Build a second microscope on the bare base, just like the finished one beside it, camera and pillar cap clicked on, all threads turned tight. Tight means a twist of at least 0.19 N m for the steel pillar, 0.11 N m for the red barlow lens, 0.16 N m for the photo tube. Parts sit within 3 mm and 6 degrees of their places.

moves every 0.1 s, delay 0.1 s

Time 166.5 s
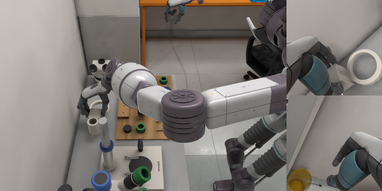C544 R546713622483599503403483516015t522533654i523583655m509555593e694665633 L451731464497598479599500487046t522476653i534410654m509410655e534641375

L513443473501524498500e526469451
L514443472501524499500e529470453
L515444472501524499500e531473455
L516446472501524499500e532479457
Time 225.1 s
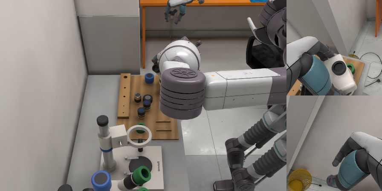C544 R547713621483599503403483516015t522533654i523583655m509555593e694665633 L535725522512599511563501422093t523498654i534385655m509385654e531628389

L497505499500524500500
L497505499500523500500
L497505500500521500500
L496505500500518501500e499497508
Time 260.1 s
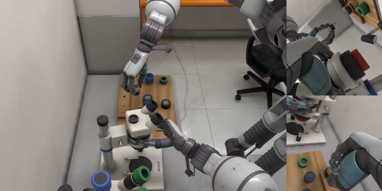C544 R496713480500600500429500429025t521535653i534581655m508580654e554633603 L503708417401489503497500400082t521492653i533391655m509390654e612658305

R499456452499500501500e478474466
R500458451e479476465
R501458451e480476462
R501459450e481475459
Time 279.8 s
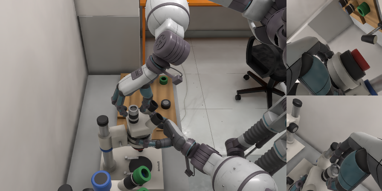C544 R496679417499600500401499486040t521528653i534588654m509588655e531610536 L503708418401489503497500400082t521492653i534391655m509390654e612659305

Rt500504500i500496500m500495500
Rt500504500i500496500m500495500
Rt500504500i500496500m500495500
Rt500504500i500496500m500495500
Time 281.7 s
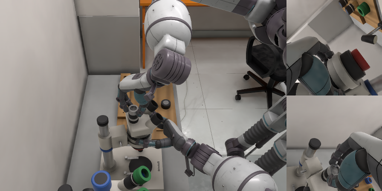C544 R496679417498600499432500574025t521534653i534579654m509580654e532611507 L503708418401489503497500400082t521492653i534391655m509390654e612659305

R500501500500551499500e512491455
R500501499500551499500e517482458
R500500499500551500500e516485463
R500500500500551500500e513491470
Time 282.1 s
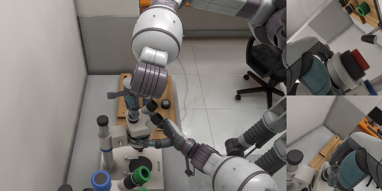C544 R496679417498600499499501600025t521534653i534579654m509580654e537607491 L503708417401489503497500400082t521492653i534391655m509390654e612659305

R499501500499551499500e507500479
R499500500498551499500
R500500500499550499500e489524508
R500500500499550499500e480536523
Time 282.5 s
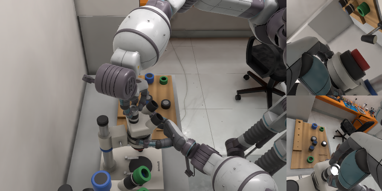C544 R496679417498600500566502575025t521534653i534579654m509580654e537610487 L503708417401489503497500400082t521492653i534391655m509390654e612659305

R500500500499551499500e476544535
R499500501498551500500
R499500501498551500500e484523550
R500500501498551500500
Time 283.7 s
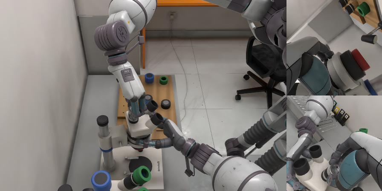C544 R496679417499600501526501403025t522534653i534579654m509580654e533608542 L503708418401489503497500400082t521493653i534391655m509390654e612659305

R500500499498512500500
R499500500
R499500501500500501500
hold
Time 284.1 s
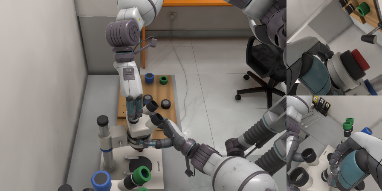C544 R496679417499600500510500401025t521534653i534579654m509580654e534604544 L503708417401489503497500400082t521493653i534391655m509390654e612659305

hold
Rt501511497i499496499m500495498
Rt500503500i500499500m500499500
Rt500499500i500501500m500501500
hold
Rt500499500i500501500m500501500 Lt503472498i498513500m499513499
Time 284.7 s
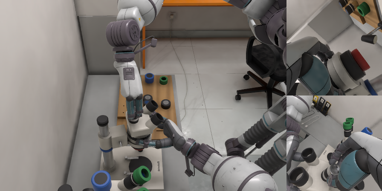C544 R496679417499600500510500401029t522532653i534581654m509582655e534603544 L503708417401489503497499400082t521492653i534391655m509390655e612659305

Ri500501500m500501500
Rt500496500i500504500m500504500
Rt500494500i500507500m500507500
Rt500495500
Rt500498500
R500500499500497500500m500501500
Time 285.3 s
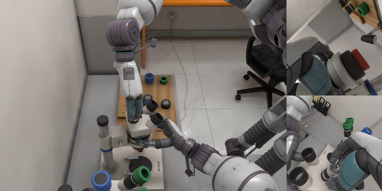C544 R496679417499600500510500401041t521527653i534588654m509588655e534603544 L503708417401489503497499400082t521492653i533391655m509390655e612659305

R500500499500487500500t500501500
R500500500501475500500
R499502500501462500500
R500501499501453500500
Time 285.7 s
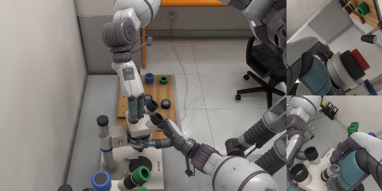C544 R496679417498600500534501406041t522528653i534589654m509588655e530614539 L503708418401489503497499400082t522492653i533391655m509390655e612659305

R500502499502449499500
R501500499502448500500
R501500498502448500500
R501500499503449500500
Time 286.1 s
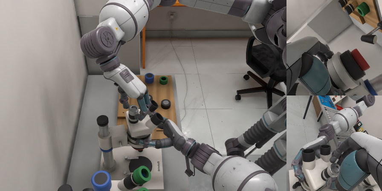C544 R496679417498600498588501452041t522528653i534589654m509588655e527625519 L503708417401489503497499400082t521492653i533391655m509390655e612659305

R501501499503449500500e507501438
R501501499503449501500 Lt502473498i500513500
R501500499503452502500e513483452
R501499499503454502500e520462455
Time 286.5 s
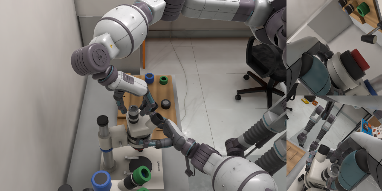C544 R496680417499600498598501522041t522528653i534589654m509588655e530624498 L503708417401489503497499400082t521492653i533391655m509390655e612659305

R500498500503453502500e526450460
R500498500503450501500e525456467
R500501500503449501500
R500501501502449501500e505485501
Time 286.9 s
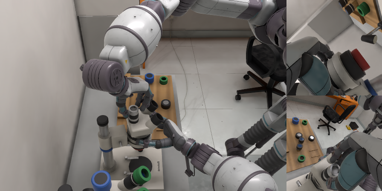C544 R496679417499600499562501578041t522528653i534589654m509588655e538608486 L503708417401489503497499400082t521492653i534391655m509390655e612659305

R499499501502449501500e497495516
R499499501501448501500e490502524
R500500500501448501500e487509532 Le500500500
R501499499501449502500e488501535
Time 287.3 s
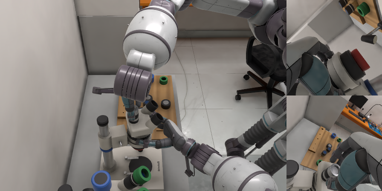C544 R496679417500600499494501600041t522528653i534589654m509588655e535608495 L503708417401489503497499400082t521492653i534391655m509390655e612659305

R500499500501449502500e491501539
R500500500501449501500e491502544
R500500500500449501500e495494545
R500500500500448501500
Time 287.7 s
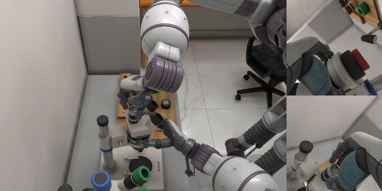C544 R496679417499600500429499570041t522528653i534589654m509588655e532608511 L503708417401489503497499400082t521492653i534391655m509390655e612659305

R501498501500448501500e497498554
R501500501500450500500 Le498498500
R500500501500459500500e496513548
R499498500499470500500
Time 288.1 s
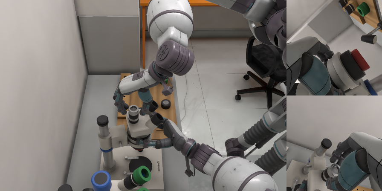C544 R496679417499600501400498507041t522528653i534589654m509588655e531608530 L503708417401489503497499400082t521492653i534391655m509390655e612658305

R500502500499483500500
hold
hold
hold
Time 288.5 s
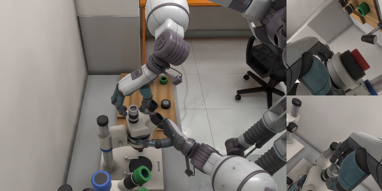C544 R496679417498600500401498486041t522528653i534589654m509588655e531611536 L503708418401489503497499400082t521492653i534391655m509390655e612658305

Rt500502500m500498500
R500500500t500505500i500496500m500495500
Rm500495500
Rt500505500m500495500
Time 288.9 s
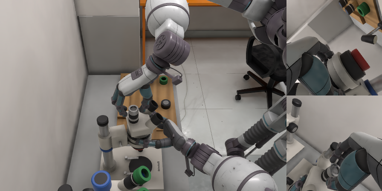C544 R496679417498600500401498486035t522531653i534587654m509585655e531611536 L503708418401489503497499400082t521492653i534391655m509390655e612658305

Rt500501500i500496500m500495500
Rt500499500m500495500
Ri500496501m500494500
Ri500496501m500500499
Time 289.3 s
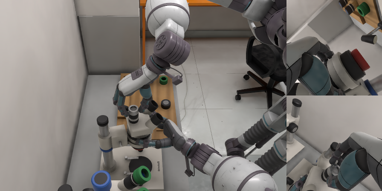C544 R496679417498600500401498486030t521531653i534582654m509581655e531611536 L503708418401489503497499400082t521492653i534391655m509390655e612658305

Ri500495500m500501499
Ri500493499
Rt500505499i499496499m500498499
Rt501515497i498492498m500492498
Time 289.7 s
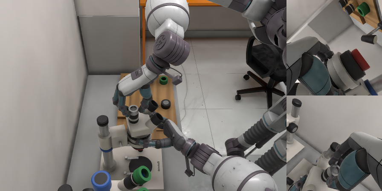C544 R496679417498600500401498486028t522531653i535578655m509581654e531611536 L503708418401489503497499400082t521492653i534391655m509390655e612658305

Rt502524493i498488496m499488496
Ri498487496 Lt501473498i499513500
R500500500500501500500t502523494i498487496m499489496
R500500500500510500500
R500500500500522499500
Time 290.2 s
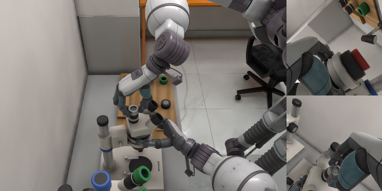C544 R496679417498600500401498488025t521534653i534578655m509579654e531610534 L503708418401489503497499400082t521492653i534391655m509390655e612658305

R500501500500535499500
R500501499499545500500t502524493i498486496m500488496
R501501499500550500500t503527491i497485495m500487495
R500501499500551500500t503531490i497483494m499486494
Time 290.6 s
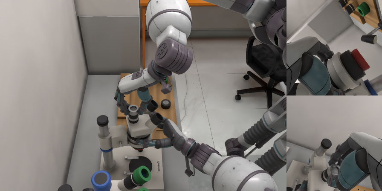C544 R496679417499600499408499540024t521534653i534577655m509579654e531609518 L503708418401489503497499400082t521492653i534391655m509390655e612658305

R500501499500551500500t504532489m499485494e503508451
R501500500500551500500e504509455
R501501500500551499500e510496456
R500501499500551499500e516484457
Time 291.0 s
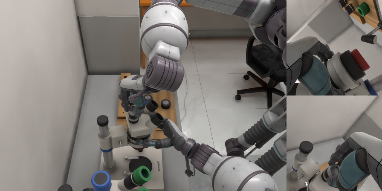C544 R496679417498600499458500591024t521534653i534577655m509579654e533611500 L503708418401489503497500400082t521492653i534391655m509390655e612658305

R500500499500551499500e517482461
R500500500500551499500e513491468
R500500500499551500500e508497477
R500500500499551500500e502506489
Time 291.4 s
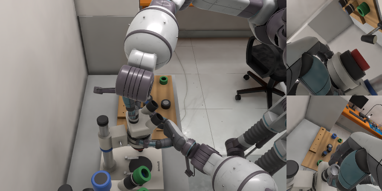C544 R496679417499600500530500595024t521534653i534577655m509579654e539606486 L503708417401489503497500400082t521492653i534391655m509390655e612658305

R500500500498551500500e492517503
R500500500498550499500e481533518
R500500500498550499500e476543533
R499501501498551499500e478538542
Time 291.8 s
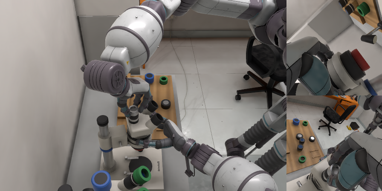C544 R496679417498600500586502552024t521534653i534577655m509579654e533618492 L503708417401489503497500400082t521493653i533391655m509391655e612658305

R499500501498551499500
R500500501498551499500e486517552
R500500500498551500500
R499500501498551500500
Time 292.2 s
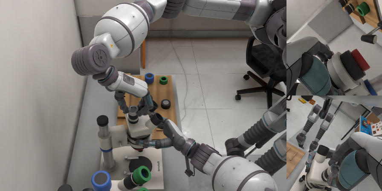C544 R496679417499600501598502481024t521534653i534577655m509579654e527625512 L503708417401489503497500400082t521493653i534391655m509391655e612658305

R499500501498551500500
R499500500497552500500
R499500500497552501500
R500500500497550501500t509531489m499483493
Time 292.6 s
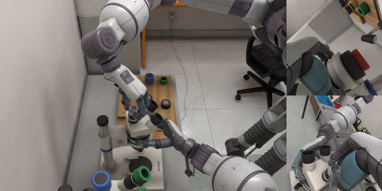C544 R496679417499600501561501420023t517534653i535576655m509580654e528618535 L503708417401489503497499400082t522493653i533391655m509391655e612658305

R500500500497541501500e517459533
R499499500498530501500t517531490i497487495
R498499499499518501500t520532490i497489496m498481492
hold
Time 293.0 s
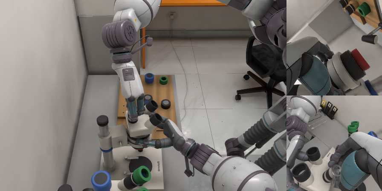C544 R497679417500600500514500401021t511535652i535572653m510581655e534605543 L503708418401489504496500400082t522493653i533391655m509391655e612658305

Rt521532490 Lt499472498m501512499
R498499501
Rt518526493i497492497m499484494
Rt507510499i499497499m500494498
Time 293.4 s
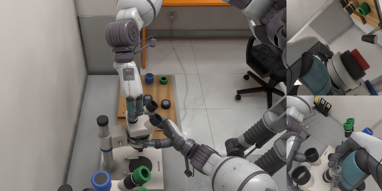C544 R497679417500600500511500401021t511535652i535572654m509581655e534605544 L503708418401489504496500400081t522493653i533391655m509391655e612658305

Rt500499500i500500499m501500500
Ri500501500m500501500
hold
Rt500500499i499500500m499502500
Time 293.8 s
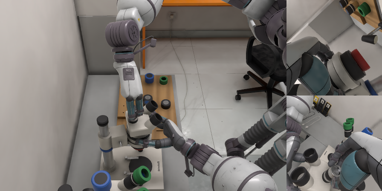C544 R496679417500600500510500401026t510532652i535575654m510582655e534604544 L503708418401489504496500400081t521493653i534391655m510391655e612658305

Rt500499500i499501500m500503500
Rt503495500i499507500m500506500
Rt508492501i500514500m500508500
Rt508493501i500518499m500508499
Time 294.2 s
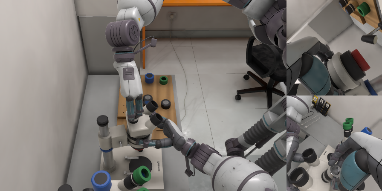C544 R496679417499600500510500400033t512529652i535580654m509586655e534604544 L503708418401489503497500400081t521493653i534391655m510391655e612658305

Rt507497501i499511500m500504500
Ri499503501m500501500
Ri499498501
Rt501500500
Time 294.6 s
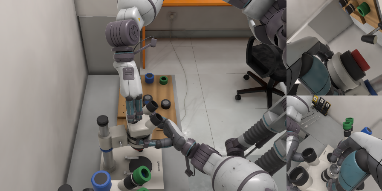C544 R496679417499600500510500401047t520524653i534593655m509592655e534604544 L503708417401489503497500400081t521493653i534391655m510391655e612658305

Rt501500500
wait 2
R500491500t500497500i500503500m500503500
R501482500t500494500i500506500m500506500
R501475503t500491500i500508500m500508500
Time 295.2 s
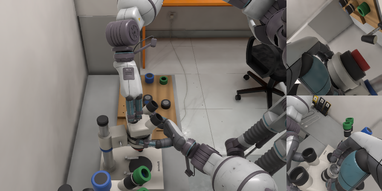C544 R496677417499600500510500401049t521523653i534593655m509593655e535602544 L503708418401489503497500400081t521493653i534391655m510391655e612658305

R503476509i500506500
R504482523500499501500
R507490537
R509501551499501501500
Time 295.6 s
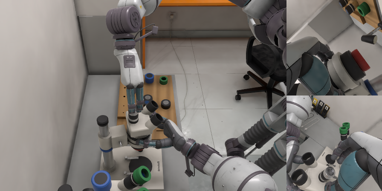C544 R497668423498600500511500401064t521516653i534600655m509600655e539598552 L503708417401489503497500400081t521493653i534391655m510391655e612658305

R512508558499503501500 Lt502472498i499512500m499513498
R513515560500504500500
R513518558500505500500
R512521557500505500500
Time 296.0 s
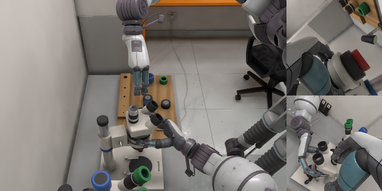C544 R502672446496600499507499400064t521516653i534600655m509600655e547599576 L503708417401489503497500400081t521493653i534391655m509391655e612658305

R513522556500506500500
R512524556500506500500
R512526556500507500500e530509545
R511527556500507499500e531511543
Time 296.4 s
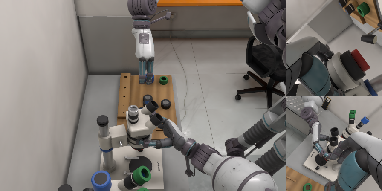C544 R508682470495600498498498400064t521516653i534600655m509600655e559603596 L503708417401489503497500400081t521493653i534391655m509391655e612658305

R511527555500508499500
R510529554500508499500
R509529554500509499500
R508531554501509499500
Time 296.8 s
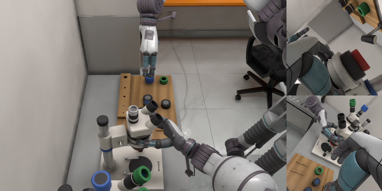C544 R512694492496600498486497401064t521516653i534600655m509600655e573610614 L503708417401489503497500400081t521493653i534391655m509391654e612658305

R506531553501510499500e536525536
R505533551501511499500e535533534
R503535551501511498500e535541533
R502537550501511498500e534543529
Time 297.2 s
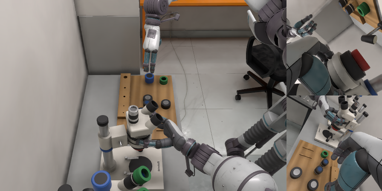C544 R515707514497600499472498404064t521516653i534600655m509600655e588623628 L503708417401489503497500400081t521493653i534391655m509391654e612658305

R499538549501511498500e534541524 Le500500500
R497540546501511499500e529532518
R495542543501511499500
R495545534501509499500e513523507
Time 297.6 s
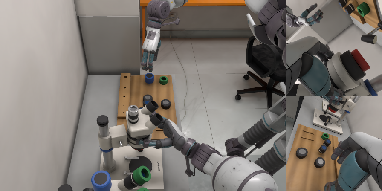C544 R515723534500600499457499410064t521516653i534600655m509600655e600637636 L503708417401489503497499400081t521493653i534391655m509391654e612658305

R495543524500506499500
R497535513
R498523505
R500513500
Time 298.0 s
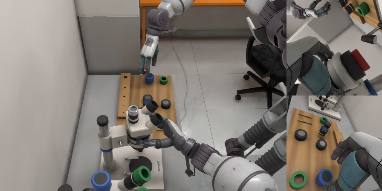C544 R513739543501600499450500413064t521515653i534600655m509600655e601644637 L503708418401489503497499400081t521493653i534391655m509391654e612659305

hold
hold
hold
R499507500501500500500
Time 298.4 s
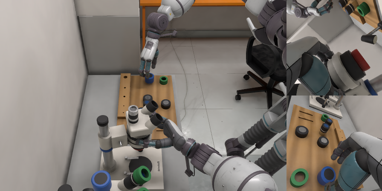C544 R514741543501600500450500413064t521515653i534600655m509600655e600644637 L503708417401489503497499400081t521493653i534391655m509391654e612659305

R499514500e497510499
R500519500
R500520500
R500518500
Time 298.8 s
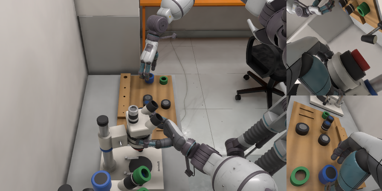C544 R513747543501600501450501413064t521515653i534600655m509600655e599647636 L503708417401489503497499400081t521493653i534391655m509391654e612658305

R500513500
R500507500
hold
hold
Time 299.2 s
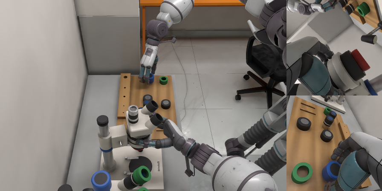C544 R513752543501600500450501413064t521515653i534600655m509600655e597648636 L503708417401489503497499400081t521493653i534391655m509391654e612658305

hold
Rt500506500i500496500m500496500
Rt500507500i500495500m500494500
Ri500495500
Rt500504500i500494500m500494500
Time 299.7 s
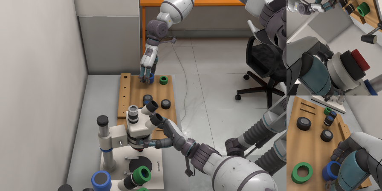C544 R513752543501600500450501413053t521521653i534595655m509595655e597648636 L503708417401489503497499400081t521493653i534391655m509391654e612658305

Rt500503500i500494500m500494500
Rt500503500i500494500m500494500
Rt500504500i500494500m500494500
Rt500499500i500494500m500499500
